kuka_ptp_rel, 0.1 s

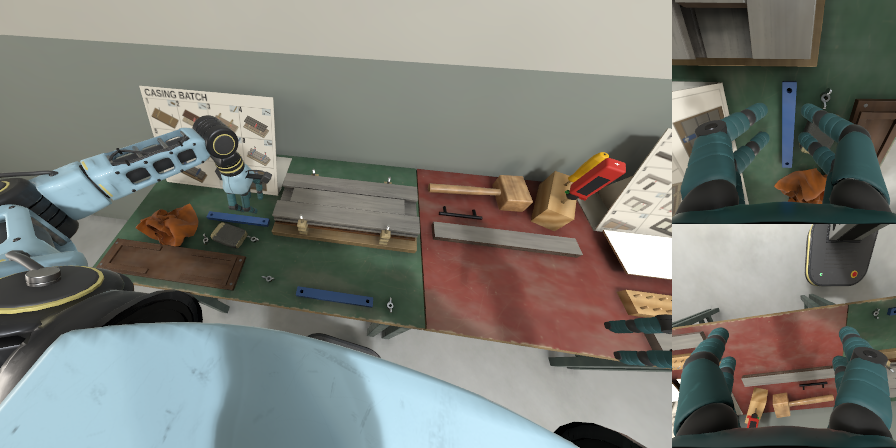R joints 81 121 -62 139 109 -99 -69, 244 -402 291, 0 0 -100, 0 100 0, 112, tips 19 -66 131, 19 66 131, -19 66 131, -19 -66 131. L joints 45 73 -57 105 76 -83 37, 433 366 100, 1 0 -100, -99 -13 -1, 34, tips 18 25 131, 19 -25 131, -19 -25 131, -19 25 131. Torso joints 734. Base. Head 16 58. Camera 118 19 619, 51 15 -85, 27 -96 0

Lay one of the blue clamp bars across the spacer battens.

L: PTP_REL {A1 -0.50, A2 0.53, A3 -0.07, A4 -0.24, A5 0.16, A6 0.75, A7 -0.60}
L: GRIP(34.2)
